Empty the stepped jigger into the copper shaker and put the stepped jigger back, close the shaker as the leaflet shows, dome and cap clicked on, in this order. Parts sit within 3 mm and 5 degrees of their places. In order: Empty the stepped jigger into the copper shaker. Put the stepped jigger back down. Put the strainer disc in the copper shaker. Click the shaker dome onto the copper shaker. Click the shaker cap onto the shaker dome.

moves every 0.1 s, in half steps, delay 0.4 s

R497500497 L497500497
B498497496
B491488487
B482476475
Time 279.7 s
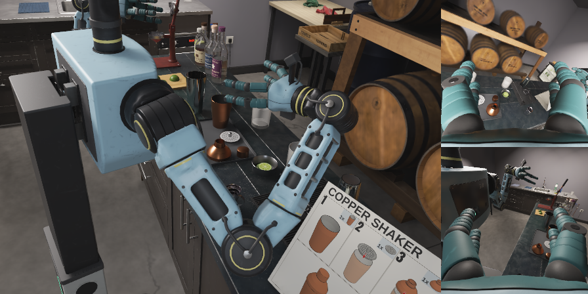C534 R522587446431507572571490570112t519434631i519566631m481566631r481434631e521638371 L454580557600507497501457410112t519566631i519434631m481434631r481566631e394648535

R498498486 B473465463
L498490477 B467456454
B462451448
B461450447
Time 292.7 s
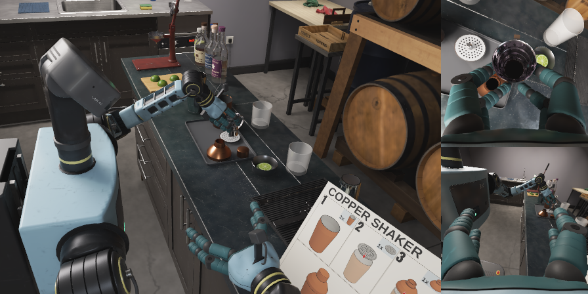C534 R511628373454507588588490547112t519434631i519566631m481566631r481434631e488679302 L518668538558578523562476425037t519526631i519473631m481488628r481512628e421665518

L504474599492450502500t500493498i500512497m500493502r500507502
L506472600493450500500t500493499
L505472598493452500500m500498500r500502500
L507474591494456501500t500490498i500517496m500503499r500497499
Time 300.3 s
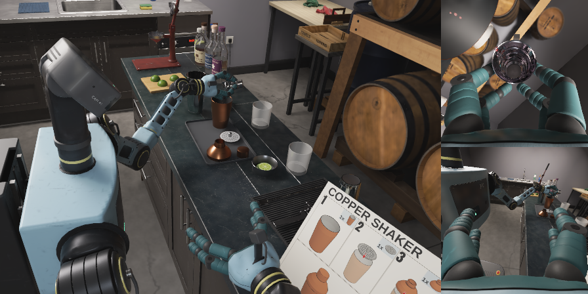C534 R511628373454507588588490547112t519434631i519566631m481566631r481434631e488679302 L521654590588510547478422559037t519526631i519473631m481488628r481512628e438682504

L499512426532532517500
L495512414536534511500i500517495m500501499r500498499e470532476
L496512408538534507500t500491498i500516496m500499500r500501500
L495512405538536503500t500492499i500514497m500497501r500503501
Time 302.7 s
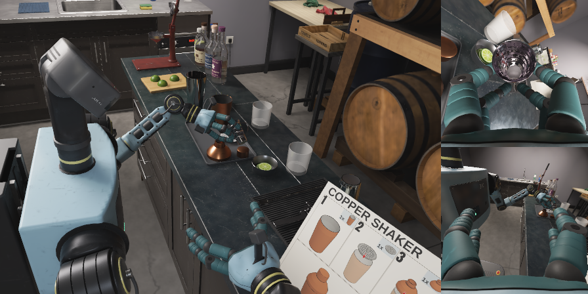C534 R511628373454507588588490547112t519434631i519566631m481566631r481434631e488679302 L521667519591534477515420442037t519526631i519473631m481488628r481512628e415688497

Lt500489497i500519495r500498499
Lt500491498i500516496m500498501r500502501
L498502485506506501500t500492498i500514496m500496501r500504501
L497508463518518502500i500513497m500495502r500505502
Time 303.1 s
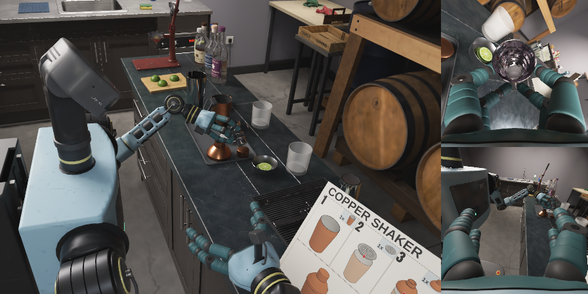C534 R511628373454507588588490547112t519434631i519566631m481566631r481434631e488679302 L521668517591534476514421440037t519526631i519473631m481489628r481511628e415688497

L497512441528528504500t500493498m500496501
L496514431536532503500i500514497m500498501r500501501
L497516430538534503500t500491498i500516496m500501499r500498499
L497518430538534503500t500489497i500518495m500504498r500496498
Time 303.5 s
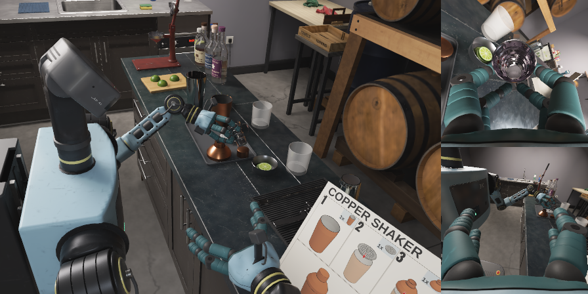C534 R511628373454507588588490547112t519434631i519566631m481566631r481434631e488679302 L521668517590535475513422439037t519526631i519473631m481488628r481512628e415688497

L496520431538534503500i500519495m500505498r500495498
L495522433539534505500t500488497
L494526435537534504500
L494528437537536504500t500489498r500499500e506486518
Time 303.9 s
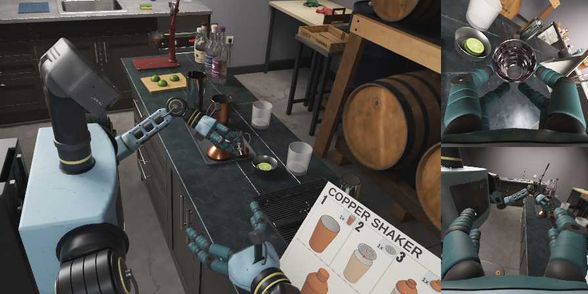C534 R511628373454507588588490547112t519434631i519566631m481566631r481434631e488679302 L521671506584542467502436423037t519526631i519473631m481486628r481513628e413686499

L493532439537536504500t500490498i500518495m500499500r500501500e508488517
L492534441537536504500i500517496m500498501r500502501
L493536444538534503500t500491498i500516496r500503501
L492536445538534503500i500515496m500497501r500503501
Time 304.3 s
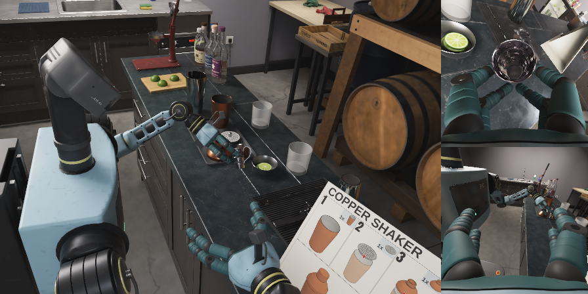C534 R511628373454507588588490547112t519434631i519566631m481566631r481434631e488679302 L520675495577552462488454412037t519526631i519473631m481490627r481509627e413684502

L492536445538534503500
L492538445537534504500i500514497r500502501
L491536447535532505500i500515496r500501500
L492532453533530504500t500490498i500516496m500501500r500499500
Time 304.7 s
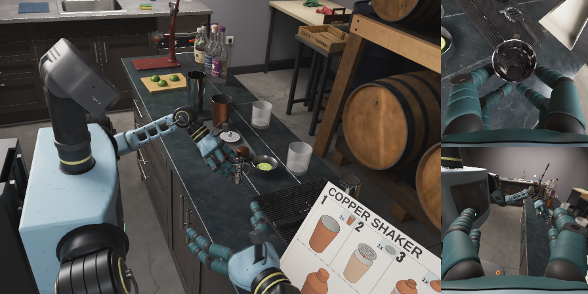C534 R511628373454507588588490547112t519434631i519566631m481566631r481434631e488679302 L520681485568562460471473408037t519526631i519473631m481489628r481511628e414682505

L493528462527524503500i500517495r500498499
L494526472518518502500m500502499
L495526485
L495528492504504500500m500501500
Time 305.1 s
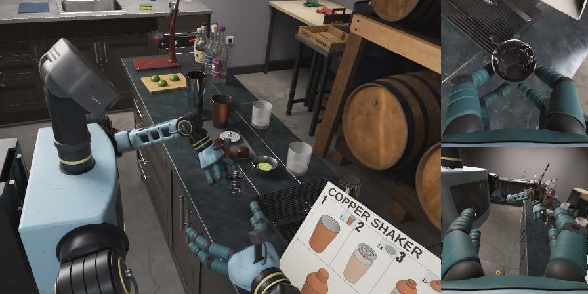C534 R511628373454507588588490547112t519434631i519566631m481566631r481434631e488679302 L518687477559572463455491411037t519526631i519473631m481487628r481513628e416678508

L498522496
L498514499t500491498i500515496m500499500r500501500
Lt500496499i500507498
Lt500501500i500499500m500500499r500501500
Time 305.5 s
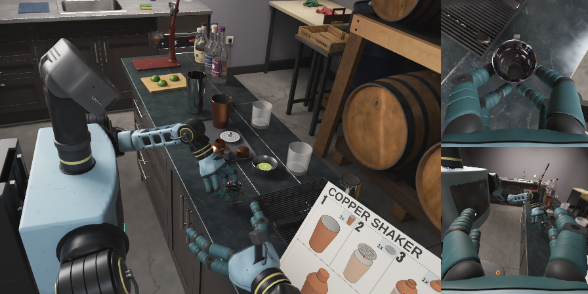C534 R511628373454507588588490547112t519434631i519566631m481566631r481434631e488679302 L518692472554576465446500416037t519526631i519473631m481489627r481511627e419677510

Lt500502500i500498500m500498500r500502500
Lt500504500i500496500m500496500r500504500
Lt500511500i500489500m500482503r500518503
Li500489500m500480503r500520503
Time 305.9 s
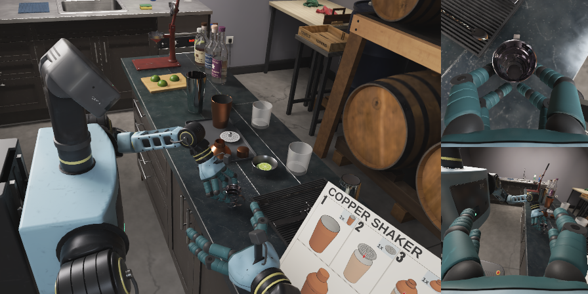C534 R511628373454507588588490547112t519434631i519566631m481566631r481434631e488679302 L518695472554577466446500416038t519527631i519473631m481488627r481512627e418678509

Lt500505500i500494500m500482503r500518503
Li500499500m500488502r500511502
Li500502500r500506501
hold
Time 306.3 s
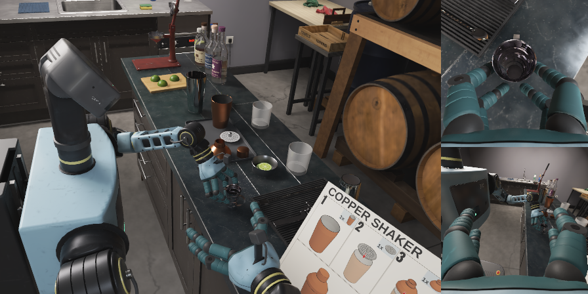C534 R511628373454507588588490547112t519434631i519566631m481566631r481434631e488679302 L518695472554577466446500416052t519534631i519466631m481480629r481520629e418678509

Lm500498500r500502500
hold
hold
hold
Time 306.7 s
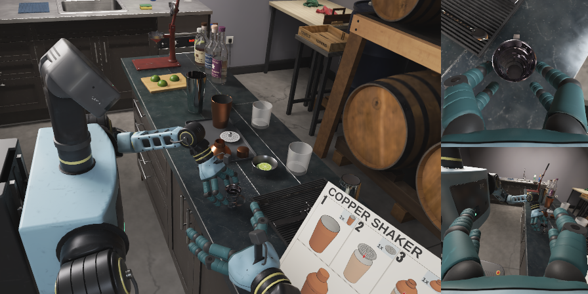C534 R511628373454507588588490547112t519434631i519566631m481566631r481434631e488679302 L518695472554577466446500416058t519537631i519463631m481465631r481534631e418678509

hold
L497500501
hold
hold
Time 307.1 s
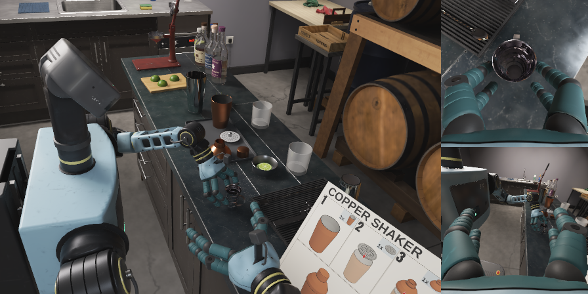C534 R511628373454507588588490547112t519434631i519566631m481566631r481434631e488679302 L518695472554577466446500416057t519536631i519463631m481464631r481535631e418678509

L497498501
L491486506
L482472510e491494504
L467446519e482484510
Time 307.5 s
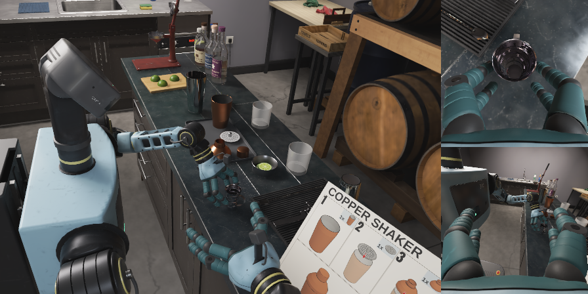C534 R511628373454507588588490547112t519434631i519566631m481566631r481434631e488679302 L518695472554577466446500416057t519536631i519463631m481464631r481535631e418678509

L456428529e475478513
L453418541500496500500e474474515
L460422557499490497500t500494500i500506500m500506500r500494500
L476440580499480494500t500488500i500512500m500512500r500488500
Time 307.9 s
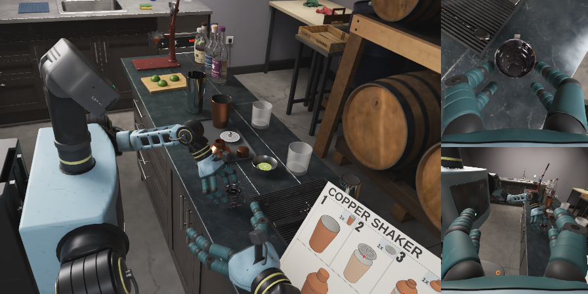C534 R511628373454507588588490547112t519434631i519566631m481566631r481434631e488679302 L516692473554577466446500416057t519536631i519464631m481464631r481535631e417677510

L496458601499470490500t500488500i500512500m500512500r500488500
L509474621500462488500t500498500i500502500m500502500r500498500
L516482633501456487500t500494498i500509498m500509498r500491498
L517488638502452485500t500496500i500504500m500504500r500496500
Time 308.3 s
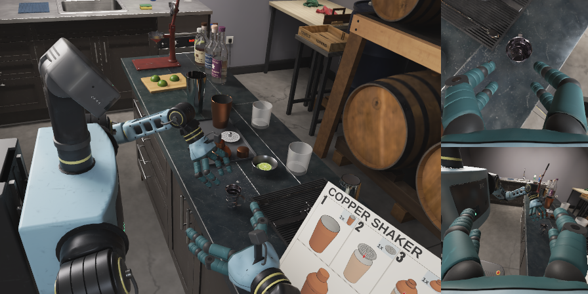C534 R511628373454507588588490547112t519434631i519566631m481566631r481434631e488679302 L510680480556576467449500414052t519534631i519466631m481466631r481534631e413674511

L519488639501450484500t500492498i500510498m500510498r500490498e497516486
L517490638501450484500t500489497i500516495m500515495r500484495e503516488
L517492638501450484500t500501500i500500501m500499500r500501500
L519494637503450483500t500503501
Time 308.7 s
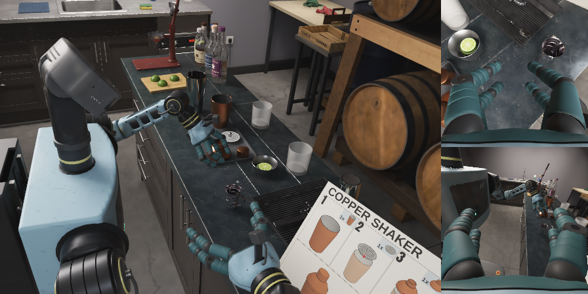C534 R511628373454507588588490547112t519434631i519566631m481566631r481434631e488679302 L511675500566572479467503405034t519525631i519475631m481475631r481524631e409674510

L519498637503448483500t500506502i500492503m500492503
L516506633503448483500
L514516629501448484500i500498500
L511528622501450484500e522520488
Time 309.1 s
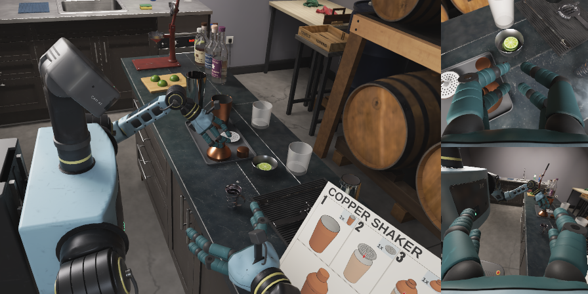C534 R511628373454507588588490547112t519434631i519566631m481566631r481434631e488679302 L515674522575566498494504400017t519518629i519484629m481484629r481515629e409676508

L510538617502450485500e525526483
L508546609502452485500
L506546596504456486500
L503540575503464488500
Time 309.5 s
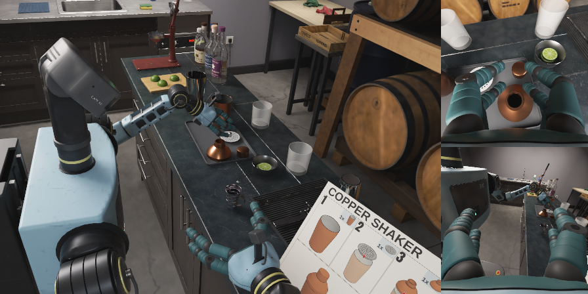C534 R511628373454507588588490547112t519434631i519566631m481566631r481434631e488679302 L518675544578559520522503402028t519522631i519478631m481478631r481522631e411677508

L502528553503474492500
L500518531501484494500
hold
hold
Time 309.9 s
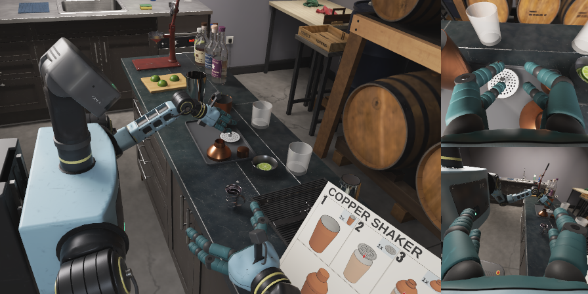C534 R511628373454507588588490547112t519434631i519566631m481566631r481434631e488679302 L519682562575553539546501411028t519522631i519478631m481478631r481522631e415680506

hold
hold
L503510502
L507520507
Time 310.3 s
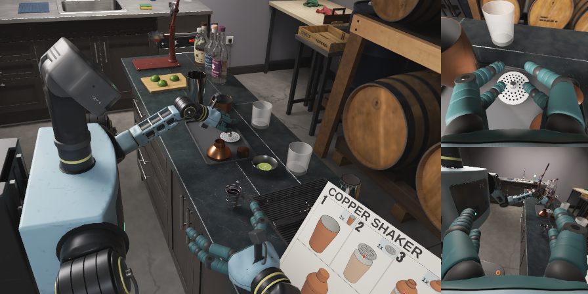C534 R511628373454507588588490547112t519434631i519566631m481566631r481434631e488679302 L519685568573550546553500415028t519522631i519478631m481478631r481522631e418682504

L513532510
L514538511i500501500
L513538510t500496499i500507498m500507498r500494499
L512530507t500496500i500505500m500505500r500496500
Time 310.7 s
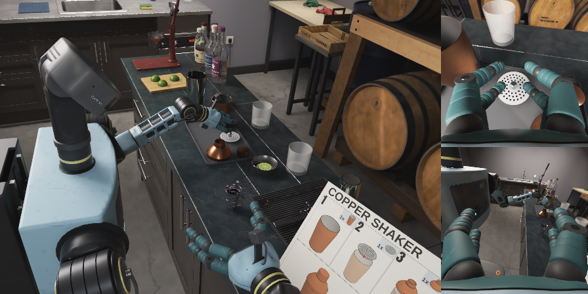C534 R511628373454507588588490547112t519434631i519566631m481566631r481434631e488679302 L520685568573550546554500416028t519522631i519478631m481478631r481522631e418683504

L507520504t500496500i500505500
Lt500497501i500503501m500503501r500497501
L500504500t500496500i500504500m500504500r500497500
Lt500496500i500504500m500505500r500496500
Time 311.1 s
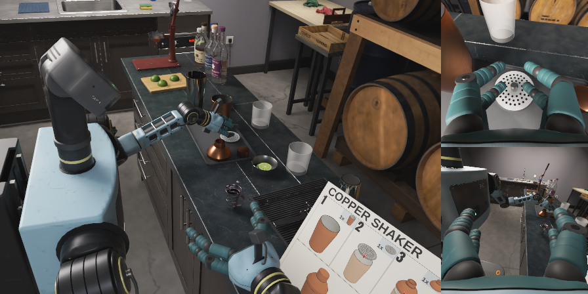C534 R511628373454507588588490547112t519434631i519566631m481566631r481434631e488679302 L522692570573550546554500416024t519521630i519481631m481480631r481520630e420683504

Lt500495500i500505500m500505500r500495500
Lt500495500i500504500m500505500
Lm500499500r500499500
Lt500497498i500506497m500507497r500493497
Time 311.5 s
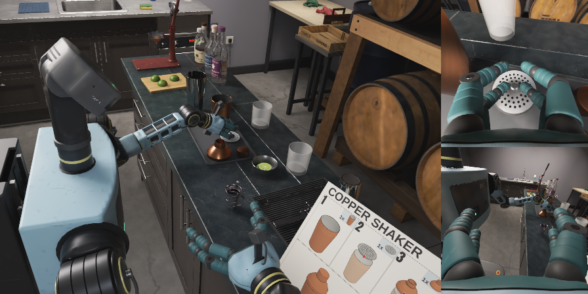C534 R511628373454507588588490547112t519434631i519566631m481566631r481434631e488679302 L523694571573550546554500416015t519516631i519485631m481485631r481516631e421683504

Lt500493496i500513493m500516493r500485493
Lt500489494i500518490m500522489r500479490
Li500516491m500522488r500479489
Lt500494497i500510495m500518491r500482492
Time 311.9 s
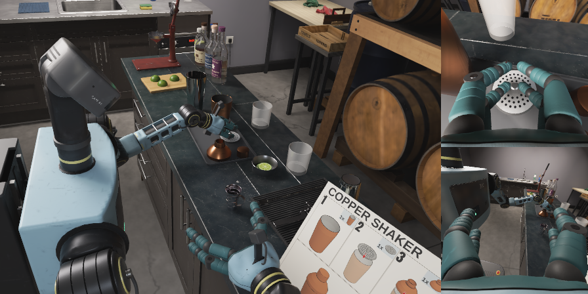C534 R511628373454507588588490547112t519434631i519566631m481566631r481434631e488679302 L523694571573550546554500416006t519511631i519489631m481486631r481514631e421683504

Lt500501501i500501500m500509497r500492497
Lt500505502i500494502m500503499r500497499
hold
L498494499t500502500i500497501m500505498r500496498
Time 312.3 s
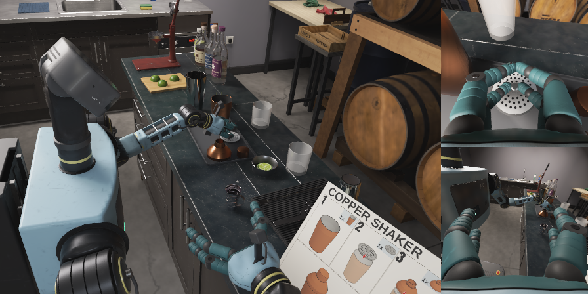C534 R511628373454507588588490547112t519434631i519566631m481566631r481434631e488679302 L523694571573550546554500416000t519507628i519496627m481489630r481513630e421683504

L499480494t500495498i500508497m500514494r500486495
L497458489t500488494i500517491m500522488r500478489e505498503
L497428482500498500500i500517491m500523488r500477489e508492510
L497400479t500492496i500512493m500521489r500479490e513484517
